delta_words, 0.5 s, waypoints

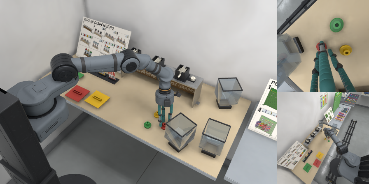R 142 1136 936, 3 96 -28, -92 14 36, 40. Base. Camera 1164, 0 69 72, 100 1 0

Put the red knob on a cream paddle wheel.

R close 40 B500500500
